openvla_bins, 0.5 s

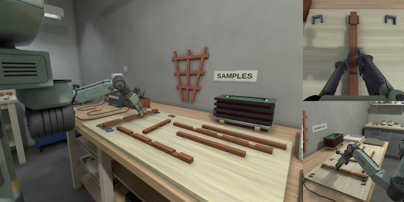R -71 68 967, 44 69 57, 70 13 -70, 21. Base. Camera 311, -2 -98 -19

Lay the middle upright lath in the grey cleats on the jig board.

129 134 129 128 128 128 0 128 128 128
